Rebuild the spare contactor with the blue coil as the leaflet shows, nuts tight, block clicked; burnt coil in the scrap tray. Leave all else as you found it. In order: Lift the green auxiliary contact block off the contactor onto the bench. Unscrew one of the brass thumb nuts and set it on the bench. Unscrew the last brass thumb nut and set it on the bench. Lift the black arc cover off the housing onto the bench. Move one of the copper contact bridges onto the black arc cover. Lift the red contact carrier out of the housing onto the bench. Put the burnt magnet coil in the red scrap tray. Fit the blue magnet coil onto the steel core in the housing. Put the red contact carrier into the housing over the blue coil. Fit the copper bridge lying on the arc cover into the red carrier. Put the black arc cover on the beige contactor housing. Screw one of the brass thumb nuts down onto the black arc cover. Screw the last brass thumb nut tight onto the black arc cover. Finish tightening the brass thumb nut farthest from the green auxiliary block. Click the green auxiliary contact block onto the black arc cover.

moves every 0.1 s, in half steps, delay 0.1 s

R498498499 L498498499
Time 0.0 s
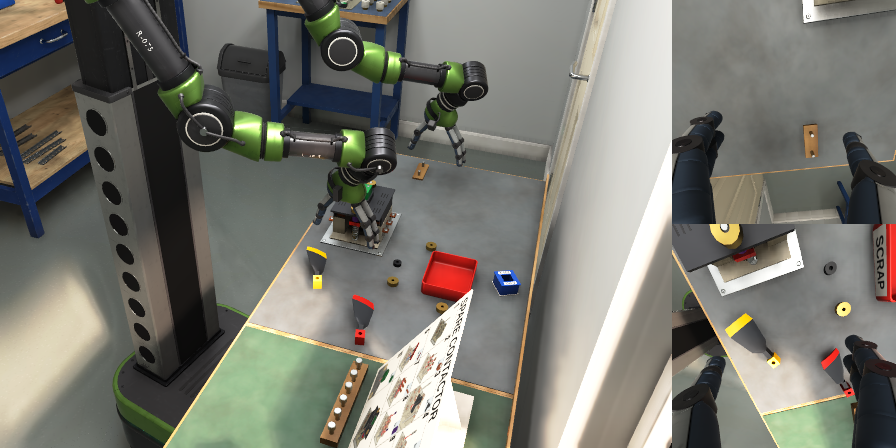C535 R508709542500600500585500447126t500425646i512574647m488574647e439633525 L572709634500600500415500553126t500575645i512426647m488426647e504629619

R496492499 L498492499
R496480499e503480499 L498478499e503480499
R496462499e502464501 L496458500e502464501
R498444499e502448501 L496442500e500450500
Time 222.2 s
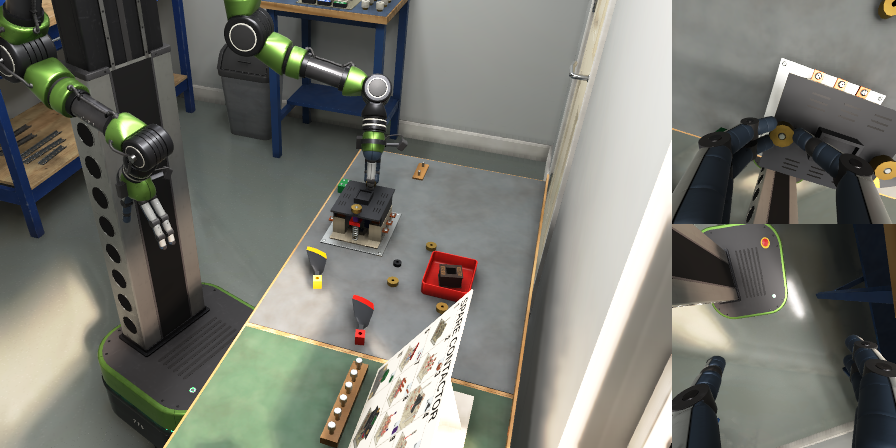C535 R397708539502600496577496436126t500425646i512574647m488574647e340619569 L526715603502600505479506402017t500517645i512484646m488483646e450628635

L497498501501638503500t500485494
L497498503500638500500
L499496504500638500500
L499496504502638501500
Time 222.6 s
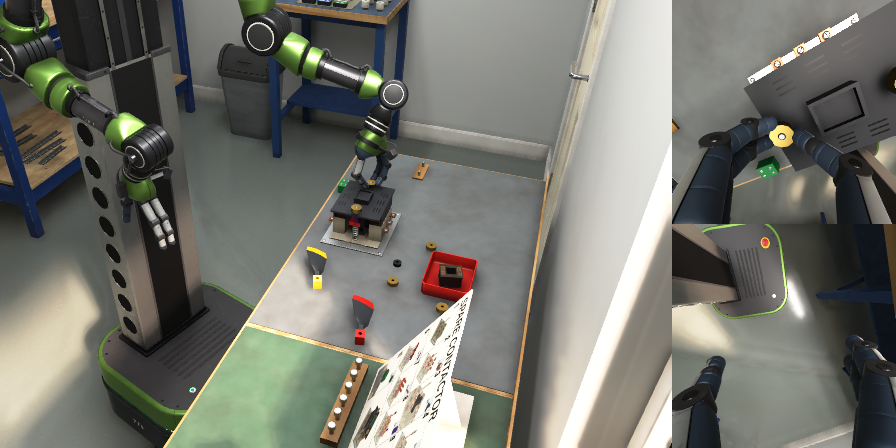C535 R397708539502600496577496436126t500425646i512574647m488574647e340619569 L526715603505600502415505448016t500517644i512484646m488483646e461626632

L499498504502640501500
L501498503502640501500
L501496503502638501500
L501496503502638501500
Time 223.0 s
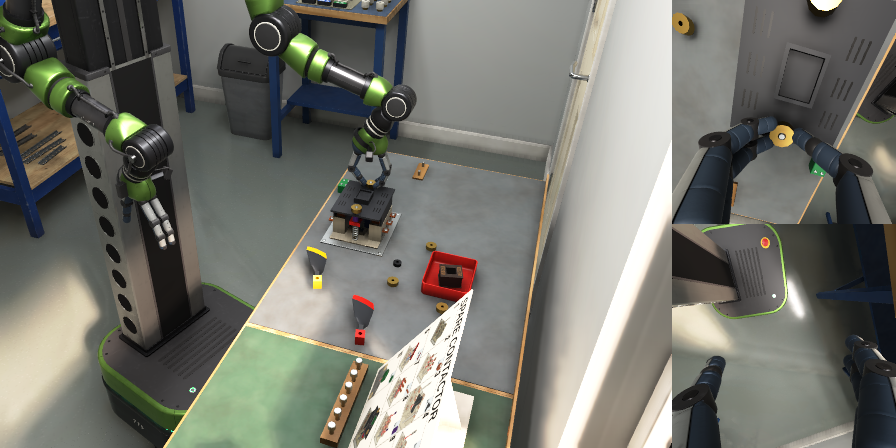C535 R397708538502600496577496436126t500425646i512574647m488574647e340619569 L526715604505600498407505536016t500517644i512484646m488483646e465625627

L501496503500638500500
L504498501500640500500
L504498501501638498500
L502496501501618498500
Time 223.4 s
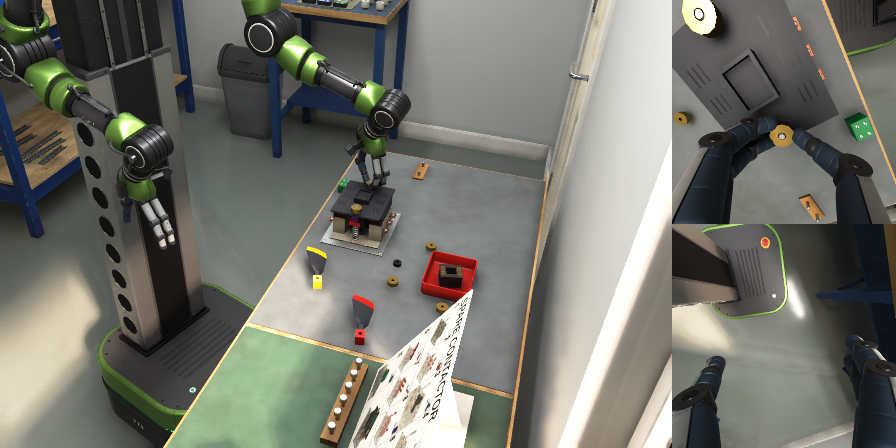C535 R397708538502600496577496436126t500425646i512574647m488574647e340619569 L526715604502600495452505588016t500517645i512484646m488483646e462626627

L502496501501590498500
L502496501501554498500
hold
Li500514495m500511496
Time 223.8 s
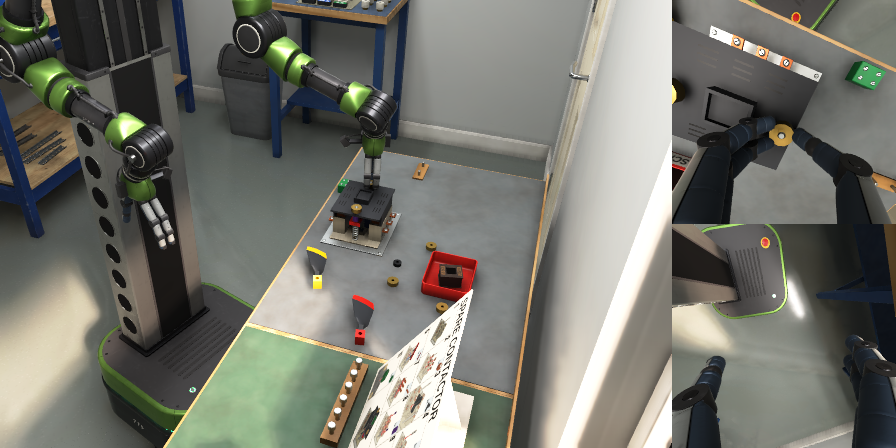C535 R397708539502600496577496436126t500425646i512574647m488574647e340619569 L527715604499600495508505600017t500517645i512482646m488484646e456627629

hold
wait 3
L496496500
L494496500
hold
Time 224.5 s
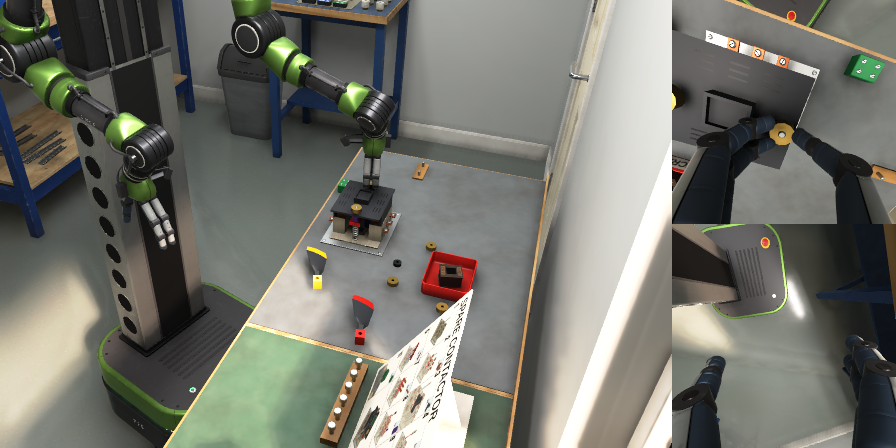C535 R397708539502600496577496436126t500425646i512574647m488574647e340619569 L527715604500600495512505599016t500517644i512482646m488485646e455627629

hold
L496496499500548500500
L496496499500596500500
L498496499500632500500
L498496499500638500500
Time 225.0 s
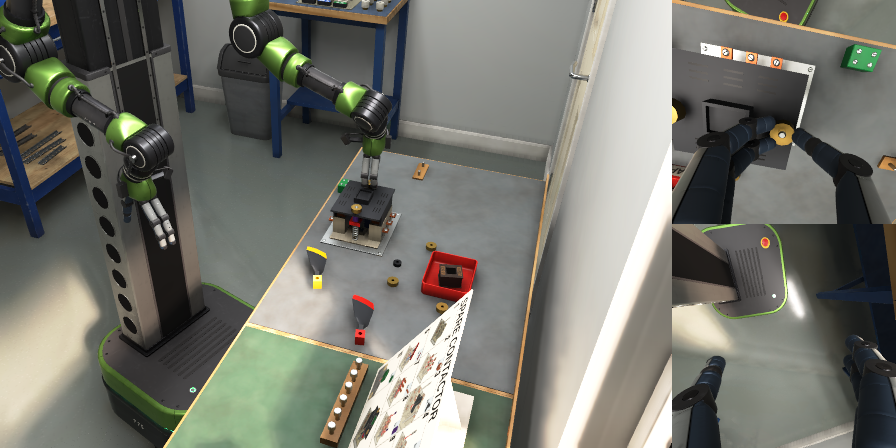C535 R397708539502600496577496436126t500425646i512574647m488574647e340619569 L527715604498600495542505591015t500517644i512483646m488486646e450628632

L496496500501618498500m500507497
L496496500501588498500
L492498503501552498500
Lt500485494i500517494m500503499
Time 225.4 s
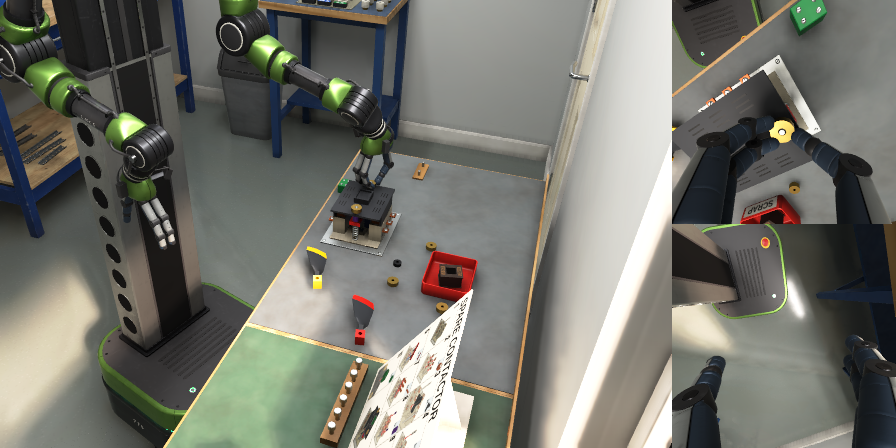C535 R397708538502600496577496436126t500425646i512574647m488574647e340619569 L528715603496600497585505552014t500516644i512481646m488489645e444628636

L493498508500510500500
L493498508
Li500519493
hold
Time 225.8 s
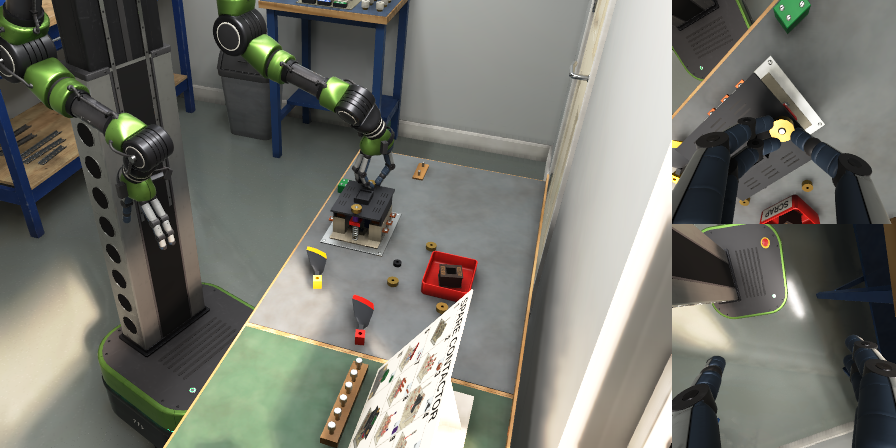C535 R397708538502600496577496436126t500425646i512574647m488574647e340619569 L528715603496600497590505543013t500516644i512481647m488490645e443628636

Lt500493498i500510497m500501500
L493498508502500501500t500501500i500501500m500499500
Lt500501500i500499500m500498500
Lt500502500i500497500m500497500
L493488508500502500500t500503500i500497500m500495500
L491470507t500506500i500496499m500489500
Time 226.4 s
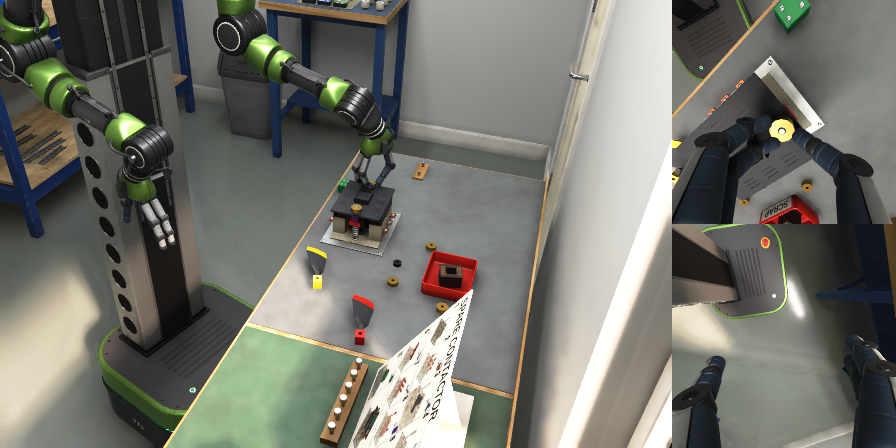C535 R397708538502600496577496436126t500425646i512574647m488574647e340619569 L528715603496600498590505543017t500518645i512478647m488489645e443628636

L490450505500482500500i500498500m500487501
L491440495499450497500t500504501i500499500m500489501
L492442482495412496500i500501500m500496501
L491452473493384495500
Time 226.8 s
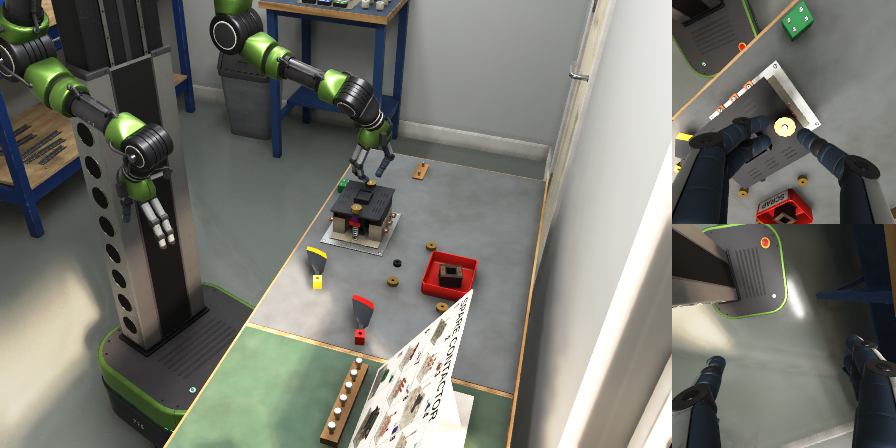C535 R397708539502600496577496436126t500425646i512574647m488574647e340619569 L526708604497600497586504552030t500523645i512475647m488477646e441628637

L490464470489368494500
L490472470488360493500
L487480472482358491500
L485484471476358491500
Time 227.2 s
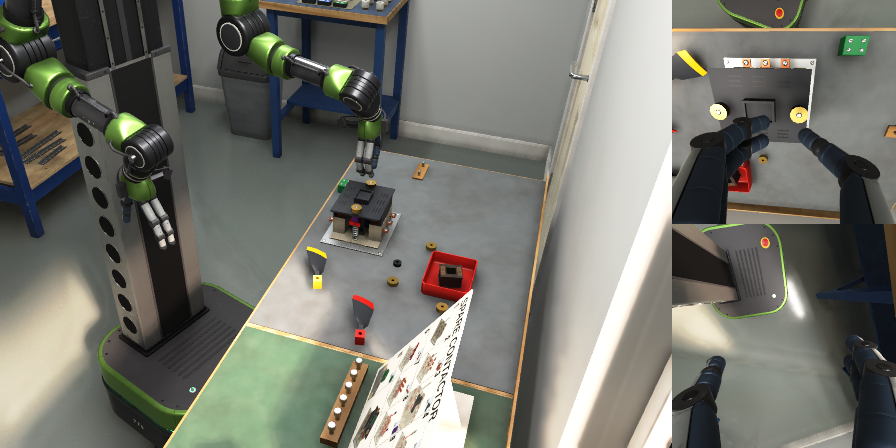C535 R397708538502600496577496436126t500425646i512574647m488574647e340619569 L525701598507599491521508598031t500524646i512476647m488476646e447628633

L485488473472360494500
L487488473469360497500
L487490472469360503500
L487494472469360509500
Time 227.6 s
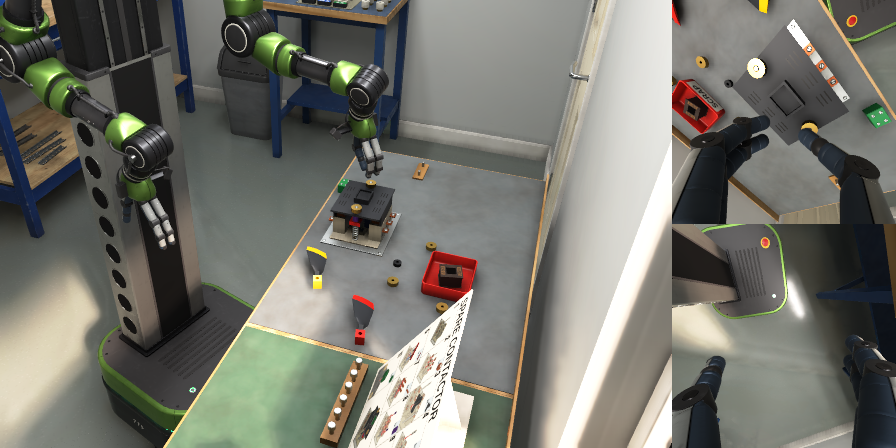C535 R397708539502600496577496436126t500425646i512574647m488574647e340619569 L523699593521597486444524579031t500524646i512476647m488476646e449628632

L489494472472362517500
L489496472474362522500
L490496470481360527500
L490498470487360529500
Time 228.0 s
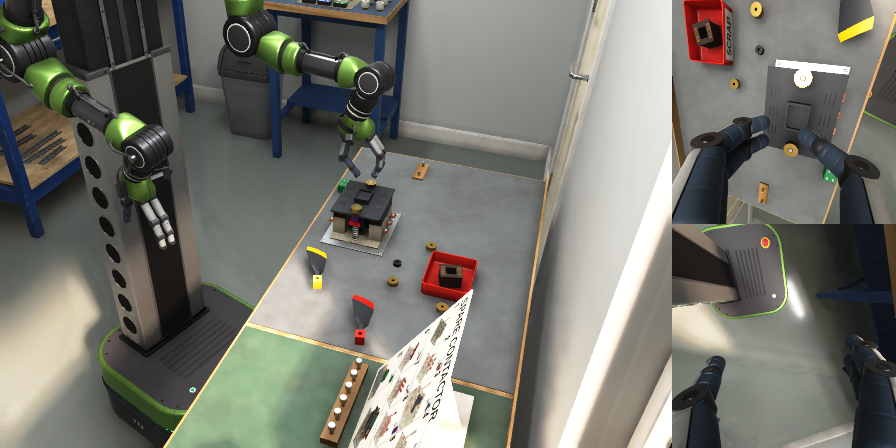C535 R397708538502600496577496436126t500425646i512574647m488574647e340619569 L521698588524596488405526519031t500524646i512476647m488476646e450628633

L491500469492360531500
L488502470496358528500
L488504470497358525500
L486504469497358518500
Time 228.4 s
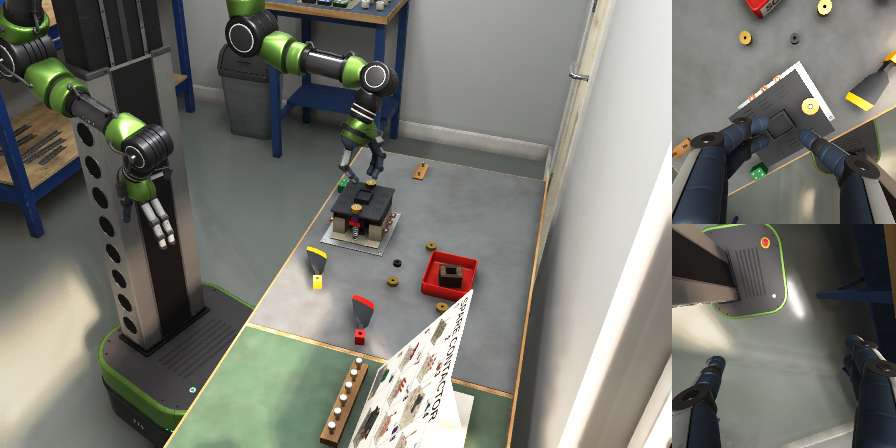C535 R397708538502600496577496436126t500425646i512574647m488574647e340619569 L520698583513599499420509441031t500524646i512476647m488476646e451628632

L485506471498358512500
L487510472499358508500
L489512472500366504500
L491516473499378502500
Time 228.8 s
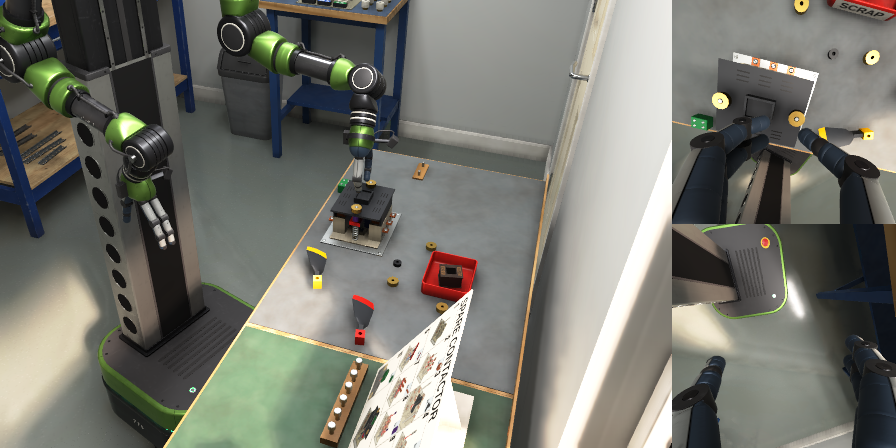C535 R397708539502600496577496436126t500425646i512574647m488574647e340619569 L517700577500600505501505400031t500524646i512476647m488476646e443628636

L491518477498406499500
L494522487498440499500
L496520494499470497500
L499514497
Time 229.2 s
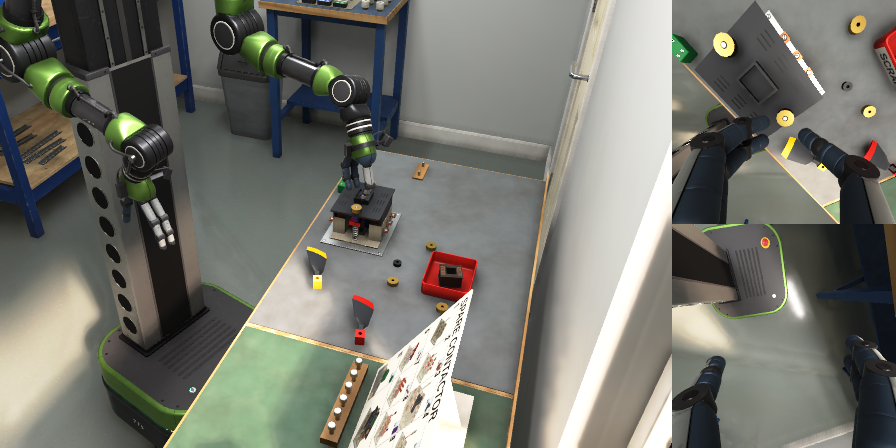C535 R397708538502600496577496436126t500425646i512574647m488574647e340619569 L516703574497600504548505412031t500524646i512476647m488476646e441628637

L498508499500496500500
L497504501500498500500
hold
hold
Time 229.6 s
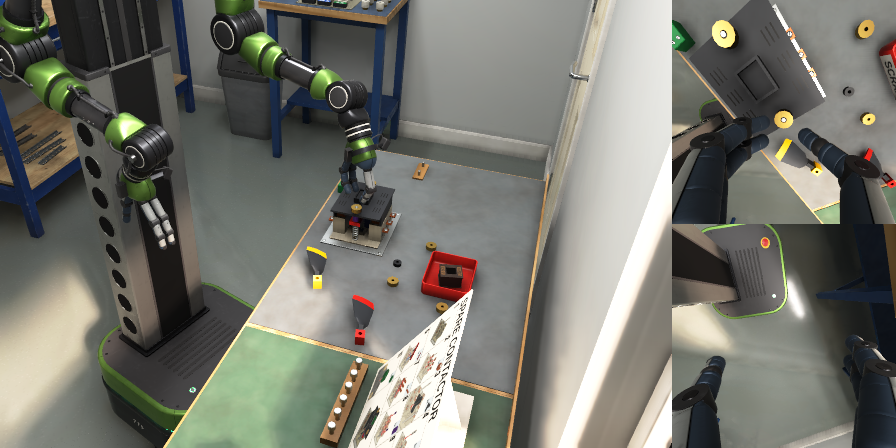C535 R397708539502600496577496436126t500425646i512574647m488574647e340619569 L516705574497600504553505415031t500524646i512476647m488476646e441628637

hold
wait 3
L502500501
hold
hold
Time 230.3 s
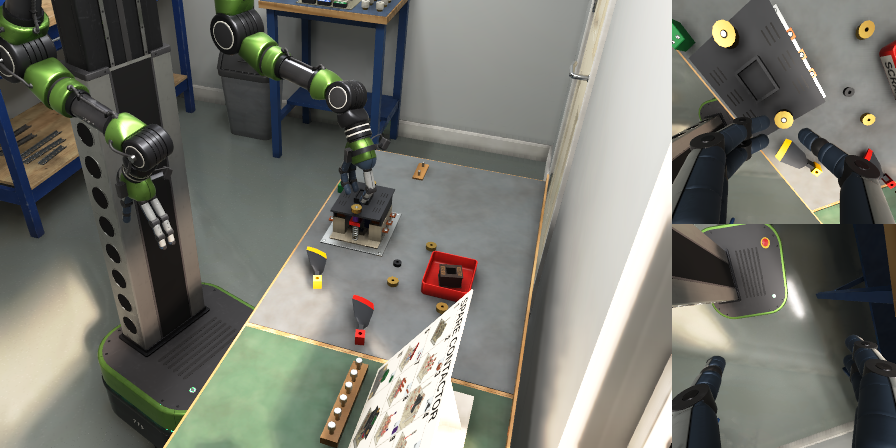C535 R397708538502600496577496436126t500425646i512574647m488574647e340619569 L516705574498600504553505415031t500524646i512476647m488476646e441628637

hold
hold
L499514502
L499528502
L499540502
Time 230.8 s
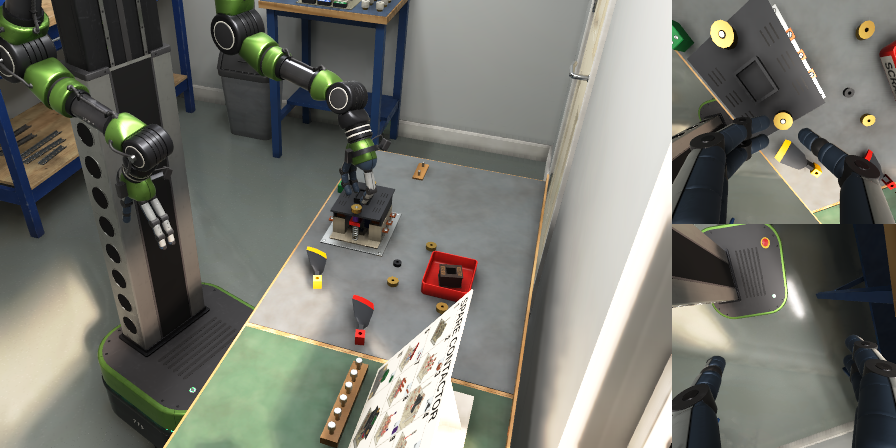C535 R397708538502600496577496436126t500425646i512574647m488574647e340619569 L517707574498600504553505415031t500524646i512476647m488476646e442628637

L499544502t500496500i500504500m500504500
L499538502t500495500i500505500m500505500
L499530502t500495500i500505500m500505500
L499518502t500495500i500505500m500505500
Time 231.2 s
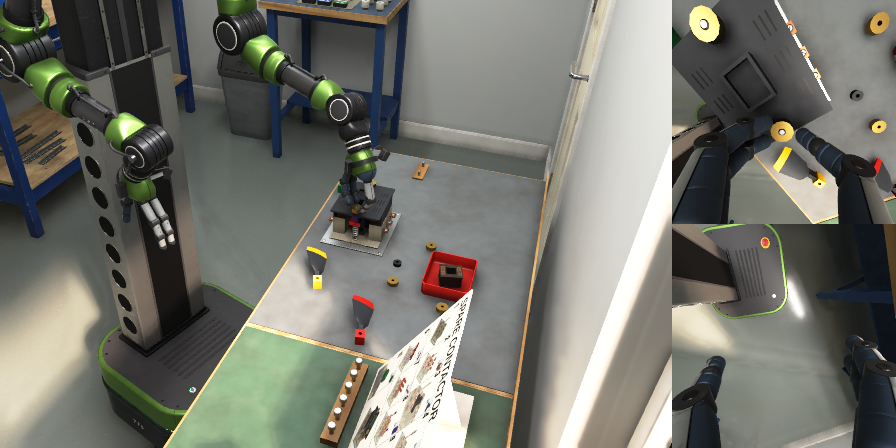C535 R397708538502600496577496436126t500425646i512574647m488574647e340619569 L517714574497600504553505415022t500520646i512481647m488481647e444628636

Lt500499500i500501500m500501500
Lt500494497i500505498m500505498
Lt500488494i500509496m500510496
Lt500484493i500512495m500513495
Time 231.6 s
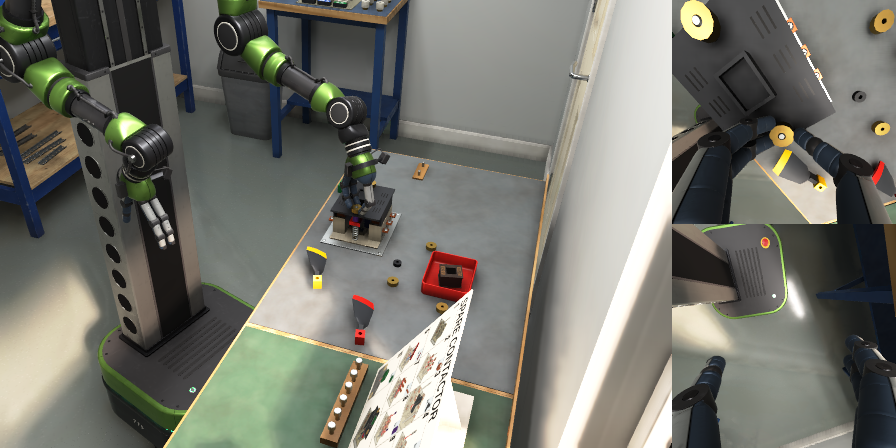C535 R397708539502600496577496436126t500425646i512574647m488574647e340619569 L517715574498600504553505415018t500518645i512483646m488482646e444628635

Li500511496
L497498501500522500500t500490497i500506498m500508497
L496498500500558500500t500491497
L494500500500594500500
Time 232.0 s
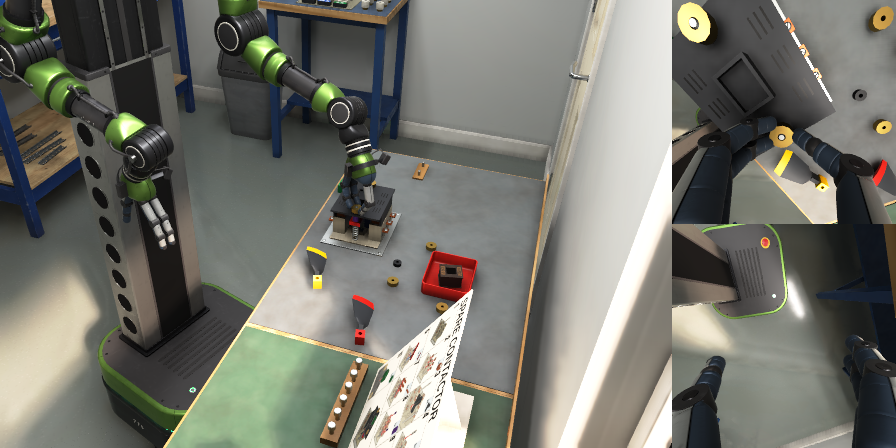C535 R397708538502600496577496436126t500425646i512574647m488574647e340619569 L517715574498600504548505412017t500518644i512484646m488482646e444628635

L494500500500620500500t500489496i500507498m500509497
L494500500500634500500t500487495i500508498m500510497
L494500500499640502500t500485494i500509497m500511496
L493500502499642502500t500487495i500508497m500509497
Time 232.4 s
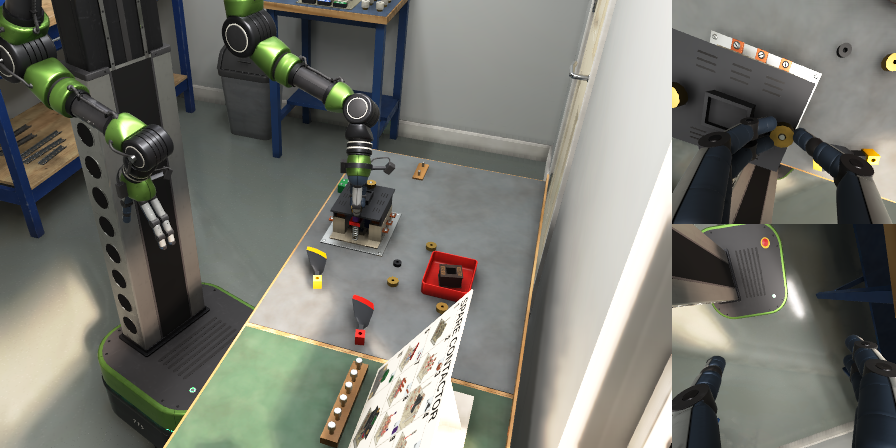C535 R397708538502600496577496436126t500425646i512574647m488574647e340619569 L516715574502600506482506402017t500518644i512484646m488483646e449628632

L495498502499642502500t500489496i500507497m500508497
L494498504499642502500t500490497i500506498m500508498
L496498505501642503500t500488496i500508497m500509497
L498498506501642503500t500487495i500509497m500511497
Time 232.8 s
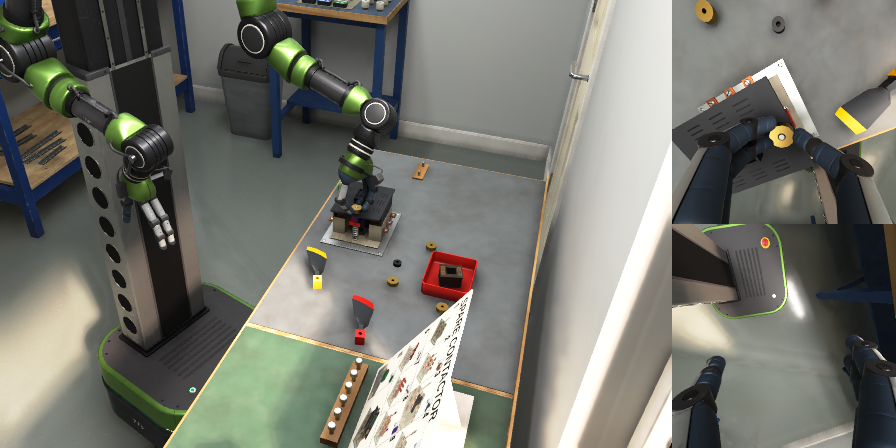C535 R397708538502600496577496436126t500425646i512574647m488574647e340619569 L516715574505600502410506457018t500518644i512483646m488483646e462625624

L498498506502640501500t500485494i500511496m500512496
L500498506502640501500
L500498504502640501500
L500498504502642501500
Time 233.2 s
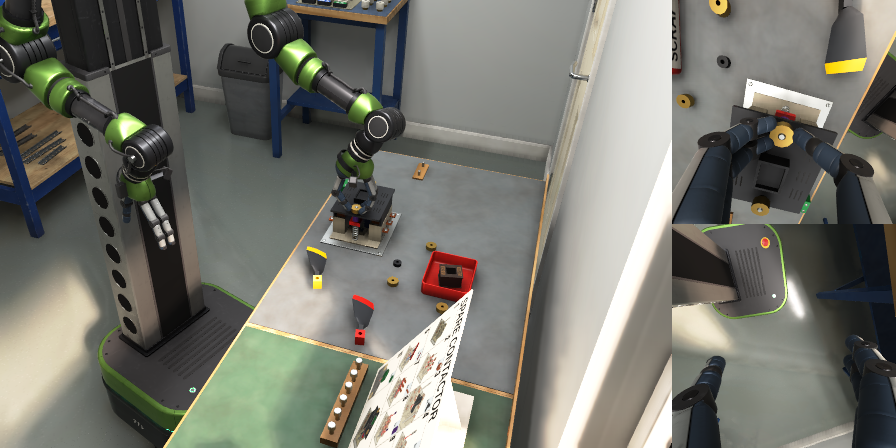C535 R397708538502600496577496436126t500425646i512574647m488574647e340619569 L515715574505600498404505527017t500517644i512483646m488483646e466623619

L502498505500642500500
L503498503500642500500
L503498503500642500500
L504498501501636498500
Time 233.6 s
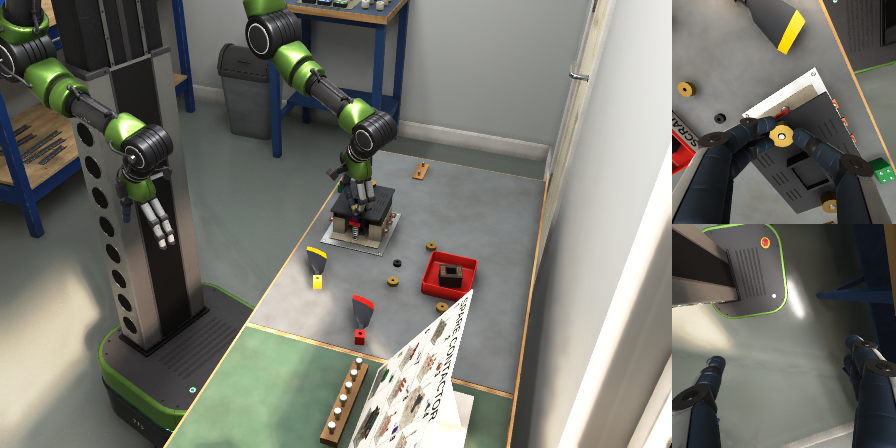C535 R397708538502600496577496436126t500425646i512574647m488574647e340619569 L516715575502600495455505589016t500517644i512483646m488484646e465623616

L502498501501612498500
L498498499501582498500i500513495m500507497
L494498500500548500500
Li500517494m500504498
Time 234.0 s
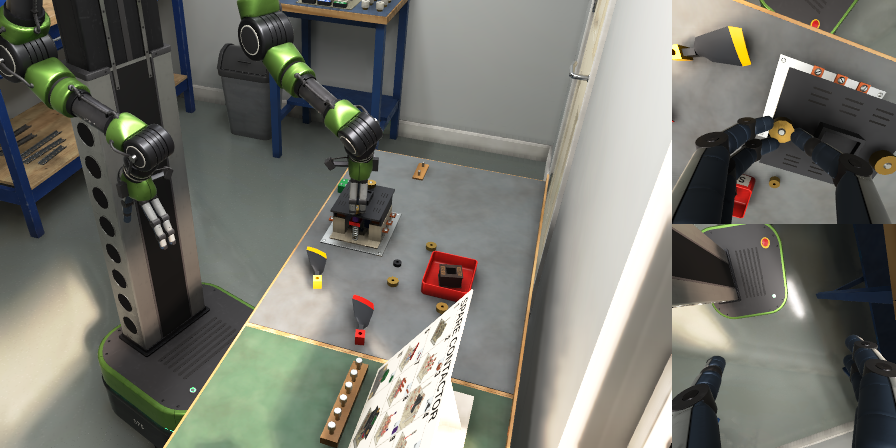C535 R397708539502600496577496436126t500425646i512574647m488574647e340619569 L517715575499600495515505599014t500516644i512481646m488489644e460625618

L491498501500508500500
hold
hold
Lm500502499
Lt500494498i500508498m500501500
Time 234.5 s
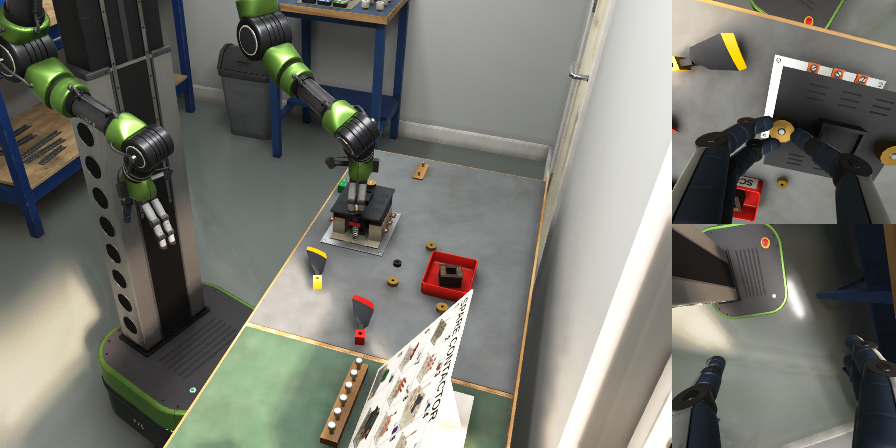C535 R397708538502600496577496436126t500425646i512574647m488574647e340619569 L517715575499600496521504598014t500516644i512480646m488489645e459625618

L489498500500498500500t500501500i500500501m500499500
Lt500502500i500499500m500498500
L489496500499500502500t500503500i500498500m500497500
L489478502t500503500i500496499m500495500
L488460508t500499500i500500499m500498500
